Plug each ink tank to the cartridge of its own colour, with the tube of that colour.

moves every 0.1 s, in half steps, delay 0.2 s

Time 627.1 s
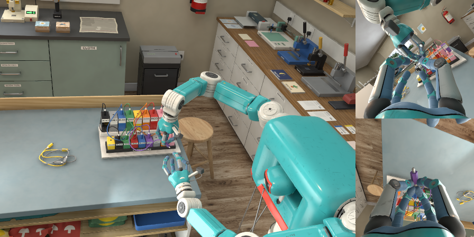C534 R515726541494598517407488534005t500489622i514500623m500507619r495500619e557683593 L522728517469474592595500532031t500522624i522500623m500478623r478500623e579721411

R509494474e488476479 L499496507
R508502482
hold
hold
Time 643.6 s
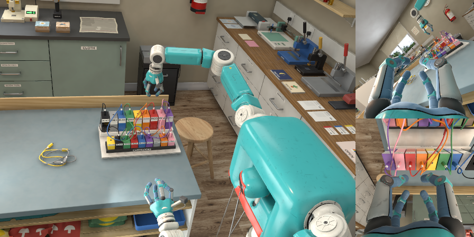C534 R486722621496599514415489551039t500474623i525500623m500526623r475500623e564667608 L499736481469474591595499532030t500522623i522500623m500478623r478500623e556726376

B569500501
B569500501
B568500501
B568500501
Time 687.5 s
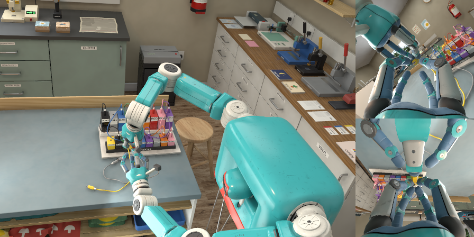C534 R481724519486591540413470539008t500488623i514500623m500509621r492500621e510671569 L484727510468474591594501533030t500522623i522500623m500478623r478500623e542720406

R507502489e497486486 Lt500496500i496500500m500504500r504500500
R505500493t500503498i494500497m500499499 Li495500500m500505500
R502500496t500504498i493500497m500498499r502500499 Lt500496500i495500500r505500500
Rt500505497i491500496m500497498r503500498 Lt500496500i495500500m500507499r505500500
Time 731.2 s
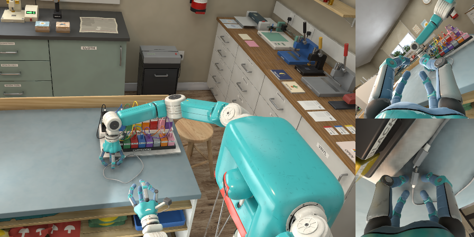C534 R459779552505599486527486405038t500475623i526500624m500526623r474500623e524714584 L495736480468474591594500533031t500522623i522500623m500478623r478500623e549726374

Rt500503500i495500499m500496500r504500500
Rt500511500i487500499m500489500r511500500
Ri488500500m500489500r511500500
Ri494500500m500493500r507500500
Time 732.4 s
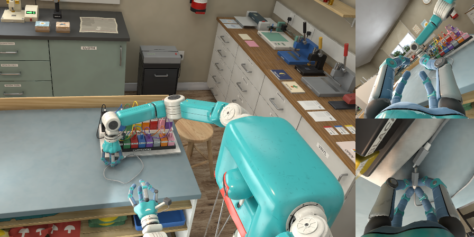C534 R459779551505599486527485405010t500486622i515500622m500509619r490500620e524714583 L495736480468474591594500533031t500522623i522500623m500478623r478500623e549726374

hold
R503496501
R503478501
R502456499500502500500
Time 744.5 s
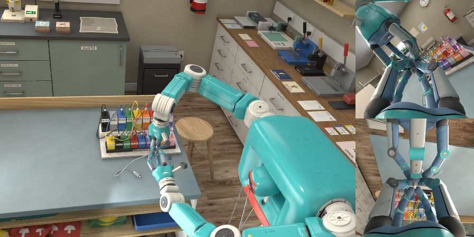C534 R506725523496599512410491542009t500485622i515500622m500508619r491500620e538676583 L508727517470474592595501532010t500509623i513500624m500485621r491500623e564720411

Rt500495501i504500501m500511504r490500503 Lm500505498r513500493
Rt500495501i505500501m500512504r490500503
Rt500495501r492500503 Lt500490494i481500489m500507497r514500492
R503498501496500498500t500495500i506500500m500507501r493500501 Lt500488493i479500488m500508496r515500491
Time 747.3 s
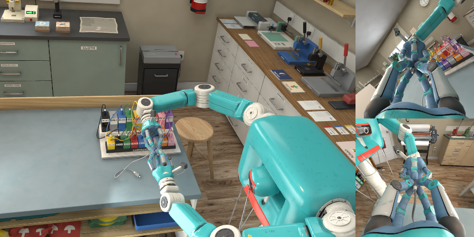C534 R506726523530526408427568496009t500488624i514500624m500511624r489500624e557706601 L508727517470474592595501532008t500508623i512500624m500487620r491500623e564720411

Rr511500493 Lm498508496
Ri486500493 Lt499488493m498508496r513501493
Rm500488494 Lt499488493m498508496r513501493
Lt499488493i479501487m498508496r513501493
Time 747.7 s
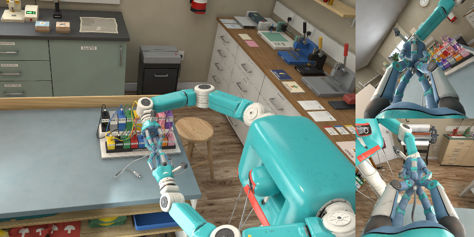C534 R506726522530526408427568496007t500489623i512500624m500510623r490500623e557706601 L508727517470474592595501532008t500508623i512500624m500487620r491500623e564720411

Lt499488493i479501487m498508496r513501493
Lt499488493i479501487m498508496r513501493
Lt499488493i479501487m498508496r512501493
R503498501 Lt499488493i479501487m497508496r512501493
Lt499488493i479501487m497508496r512501494
Lt499488493i479501487m497508496r512501494
Lt499488493i479501487m497508496r512501494
Lt499488493i480501488m497508496r512501494
Rt500516490i476499485m501478485r521499486 Lt500494497i490500495m499504498r506500497
R503498501498498501500t500524482i465500472m501467472r532500474e501512497 Lt500501500i501500500m500499500r499500500
R498492513t500527479i462500467m501464467r534500469e502516496 L500496500501500497500t500502500i502500500m500498500r498500500
R492484530m501465468e503512498 Lt500502500i502500500m500497500r497500500
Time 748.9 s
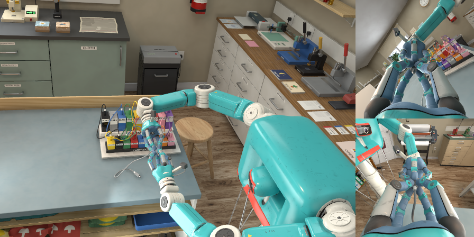C534 R506726522531526408427568495006t500490623i511500623m500509623r490500622e557707600 L508727517470474592595501532009t500510623i513500624m500487620r490500623e564720411

R487476558508500502500t500530475i460500461m501463463r537500464e505496504 L502498499500500500500t500503499i503500499m500496500r497500499
R485478582517500506500t500527479i463499468m501466470r533499471 Lt500510500i508500500m500490502r491500500
R490490600534502511500i464499468m501466470r533499471 L506502487t500510500i508500499m500490502r491500500
R500510606553502516500i464499468m501466470r533499471 L513506467i506500500m500493502
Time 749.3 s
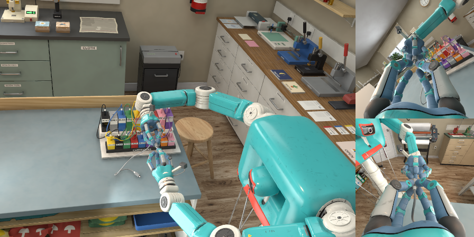C534 R504723534530532410426567499005t500489623i511500623m500508622r491500622e558706601 L508727517469474592595500532019t500515623i517500624m500482620r486500623e564720411

R506524607565504518500 L523514436m500499502
R507528606569504521500t500529477i462499465m501465467r535499468 L532522411i501500500m500502501r498500500
R507528606569504521500t500528478i463499467m501466469r534499470 L535526400
R509530605567506522500t500530475i461499462m501463464r536499465 L534524407
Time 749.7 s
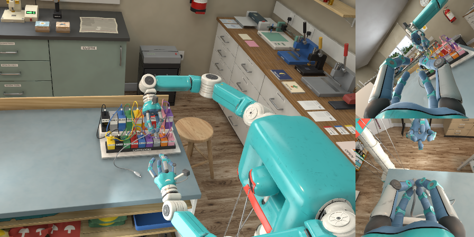C534 R504730561520576438418547531005t500489623i511500623m500508622r491500622e564692608 L513731501469474592595500532031t500522623i522500623m500477623r479500623e566723397

R508538603565506521500t500529477i462499465m501465468r535499468 L529520426
R506546600561504518500t500528479i464499468m501467471r533499471 L520514447
R502554589552502514500i464499468m501467471r533499471 L511506471
R500556573541500511500t500529477i462499465m501465468r535499468 L503500489
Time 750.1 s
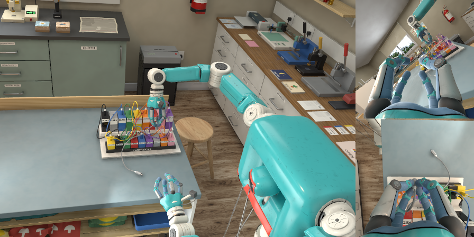C534 R505740584505598479415515550005t500489623i511500623m500508622r491500622e572681612 L518736486469474592595500532030t500522623i522500623m500478623r478500623e571725381

R500548553528500509500t500528479i464498468m501467471r533498471
R501534538520500507500t500528478i464498468m501467471r533498471
R501518522511500503500i464498468m501467471r533498471
Ri463498468m501467471r533498471
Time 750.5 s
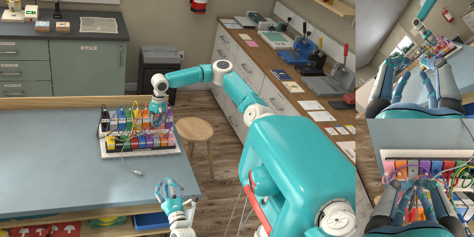C534 R504750596500600499414500551005t500489623i511500623m500508622r491500622e574681612 L518736486469474592595500532030t500522623i522500623m500478623r478500623e571725379

Ri463498468m501467471r533498471
Ri463498468m501467471r533498471
Rt500527479i463500467m500466468r534500469
hold
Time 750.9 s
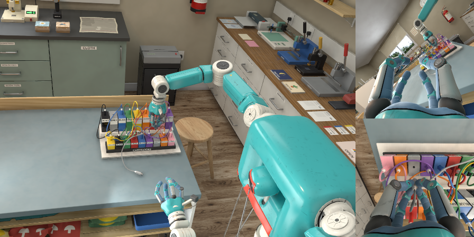C534 R504750596500600499414500551005t500489623i511500623m500508622r491500622e574681612 L518736486469474592595500532030t500522623i522500623m500478623r478500623e571725379

hold
hold
R500496500
hold
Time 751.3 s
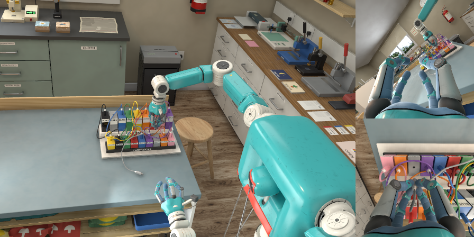C534 R504750596500600499414500551005t500489623i511500623m500508622r491500622e574681612 L518736486469474592595500532030t500522623i522500623m500478623r478500623e571725379

hold
R502500496
R506508487
R510518478497500499500
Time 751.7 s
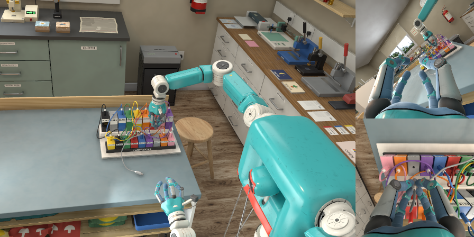C534 R504750595500600499414500551005t500489623i511500623m500508622r491500622e574681612 L518736486469474592595500532030t500522623i522500623m500478623r478500623e571725379

R511526475
R510528481
R505520493
R501510502
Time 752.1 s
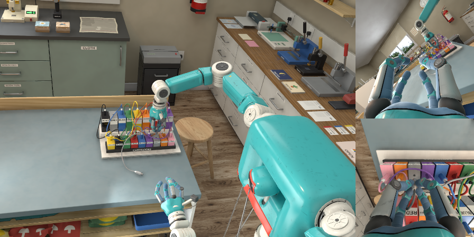C534 R506755591500600498414501551005t500489623i511500623m500508622r491500622e573684613 L518736486469474592595500532030t500522623i522500623m500478623r478500623e571725379

R498506505
R500508504
R502510503499500498500
R503512501
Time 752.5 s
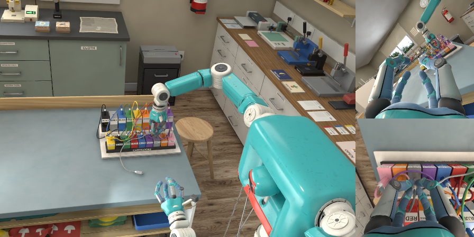C534 R506758591500600498414501551005t500489623i511500623m500507622r491500622e573685612 L518736486469474592595500532030t500522623i522500623m500478623r478500623e571725379

R503510501t500530475i461500461m500463463r536500464
Rt500533471i458500455m500461457r539500458
Rt500535467i457500449m500459451r540500452
hold
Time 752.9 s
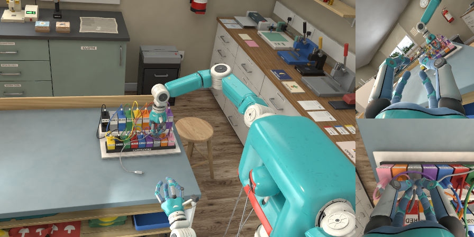C534 R506759591501600497414502551005t500489623i510500623m500507622r492500621e573686612 L518736486469474592595500532030t500522623i522500623m500478623r478500623e571725379

R501508502m500460451r540500453 L501498502
R502514503499500498500
R505524504501500497500
R505530504501500497500
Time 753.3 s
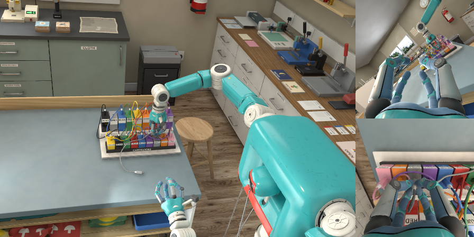C534 R506759592501600497414502551004t500489623i510500622m500507621r492500621e573686612 L518736486469474592595500532030t500522623i522500623m500478623r478500623e571725379

R505532504500500496500
R505526504
hold
hold
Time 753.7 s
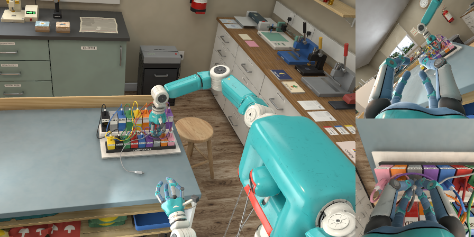C534 R506760592502600497414503551004t500488623i510500622m500506621r492500621e572688612 L519736486470474592595500532030t500522623i522500623m500478623r478500623e571725379

hold
R504518502
R504512502502500499500
R503504501
R502496499501500502500
hold
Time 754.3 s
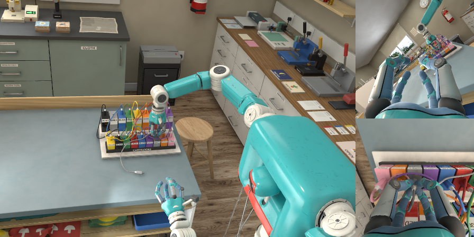C534 R506760592502600498414503551005t500488623i510500622m500506621r492500621e572687612 L518736486469474592595500532030t500522623i522500623m500478623r478500623e571725379

R503496501t500534470i459500454m500462456r539500457
Rt500530477i462500464m500465466r535500467
Rt500528480i465500469m500468470r533500471
hold
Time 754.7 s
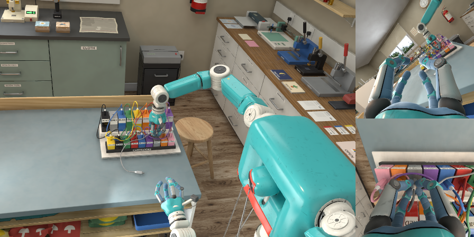C534 R506760592502600498414503551005t500488623i510500623m500507622r492500622e572687612 L518736486469474592595500532030t500522623i522500623m500478623r478500623e571725379

Ri464500468m500467470
hold
R503494501
hold
Rt500530477i463500465m500466466r535500467
Rt500532473i460500458m500463460r537500461
Rt500535469i458500452m500461454r539500455
Rt500536467i457500449m500460451r540500452
Rt500533471i459500455m500462457r538500458
R502496499t500521486i473500478m500476480r525500480
R502498499t500500497i499500497m500502498r499500498
Rt500493500i509500501m500513502r489500502
Rt500492501i510500501m500514502r488500502
Rt500493501i510500501m500513502r489500502
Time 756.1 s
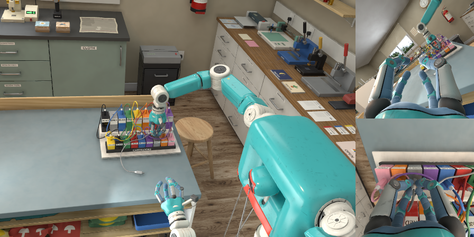C534 R506760591501600498414502551009t500486622i512500622m500508621r490500621e572687612 L518736486469474592595500532030t500522623i522500623m500478623r478500623e571725379

Rt500498500i504500500m500505501r495500501
Rr499500500
R503488501t500495500i505500500m500506500r494500500
R503468501m500507500
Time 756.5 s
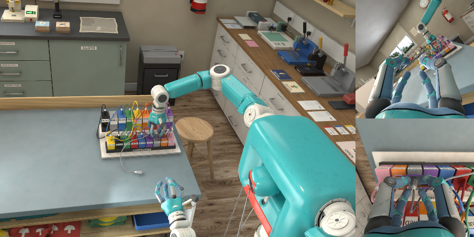C534 R506760591501600498414502551027t500480623i521500623m500520623r480500623e572687612 L518736486469474592595500532030t500522623i522500623m500478623r478500623e571725379

R502440499505500502500m500505500r495500500
R502414499511500503500t500498500
R502404499515500505500
R502410499517500506500
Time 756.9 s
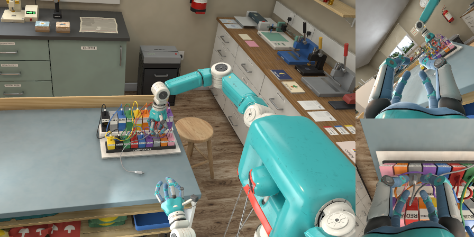C534 R506751591501600501414500551037t500475623i525500623m500525623r475500623e574680612 L518736486469474592595500532030t500522623i522500623m500478623r478500623e571725379

R502426499518500504500
R502446499514500504500
R502468499508500502500
hold
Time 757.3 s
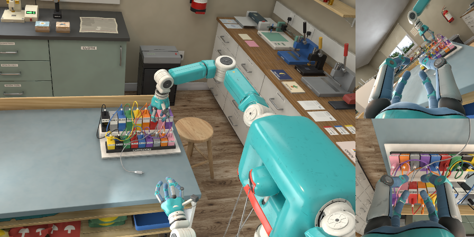C534 R506733591496599514414490551038t500474623i526500623m500526623r474500623e575674612 L518736486469474592595500532030t500522623i522500623m500478623r478500623e571725379

hold
hold
hold
R493506483495492498500
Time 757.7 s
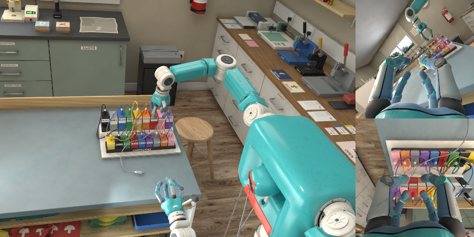C534 R506731591496599515414489550038t500474623i526500623m500526623r474500623e575674612 L518736486469474592595500532030t500522623i522500623m500478623r478500623e571725379

R482516464488482495500
R469526442484470493500e455548486
R459530424482462492500e443556477
R453522409485456495500
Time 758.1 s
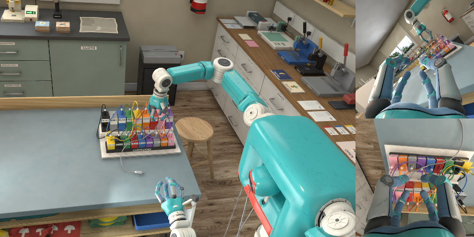C534 R502735584498600508408495540038t500474623i526500623m500526623r474500623e569680610 L518736486469474592595500532030t500522623i522500623m500478623r478500623e571725379

R453514405492454498500
R454524407497452499500
R456542415498452501500
R464566428498452501500
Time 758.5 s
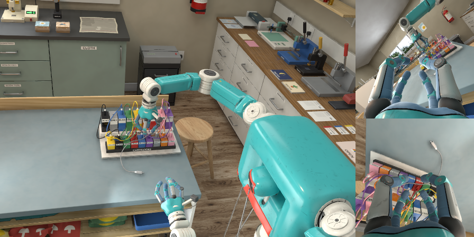C534 R492740564500600500400500506038t500474623i526500623m500526623r474500623e554692601 L518736486469474592595500532030t500522623i522500623m500478623r478500623e571725379

R472582442500454500500
R479582455500460500500
R481570462498466501500
R487552473499474503500
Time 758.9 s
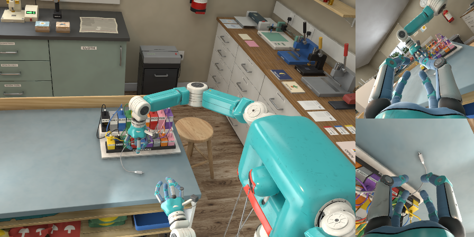C534 R485757550501600500404501472038t500474623i526500623m500526623r474500623e545703590 L518736486469474592595500532030t500522623i522500623m500478623r478500623e571725379

R493534483501482502500
R498516492
R501504497500498500500
hold
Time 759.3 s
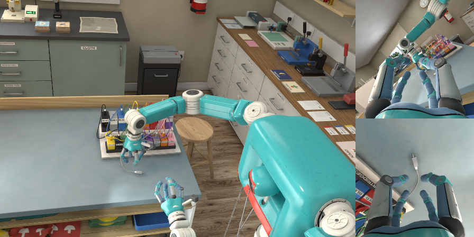C534 R482766546500600500409500459038t500474623i526500623m500526623r474500623e543708586 L518736486469474592595500532030t500522623i522500623m500478623r478500623e571725379

R503496501
hold
hold
hold
R503496501
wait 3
R508510498498488505500
R513526495499478510500
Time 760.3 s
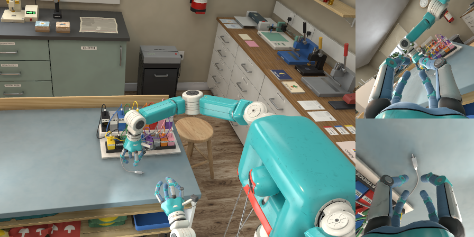C534 R482765546500600500409500459038t500474623i526500623m500526623r474500623e543708586 L518736486469474592595500532030t500522623i522500623m500478623r478500623e571725379

R518542492498470513500
R518550492497470515500
R510546494497480511500
R503534498
